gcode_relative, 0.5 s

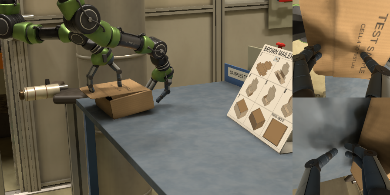R 579 -31 31, -22 28 -94, -98 -8 21, 17, tips 0 -17 145, 12 16 147, -12 16 146. L 376 -13 109, 6 0 -100, 100 -2 6, 99, tips 0 58 146, 12 -58 146, -12 -57 146. Base. Camera -191 -1828 536, 37 90 -25, 92 -39 -4

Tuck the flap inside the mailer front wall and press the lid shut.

T1 G91 G1 X0.0 Y0.0 Z0.0 A0.0 B0.0 C0.0 S16.8
T2 G91 G1 X-1.2 Y-0.3 Z-16.2 A0.2 B-1.6 C0.0 S98.9
T2 M100 (index) 0.0 0.9 -0.1
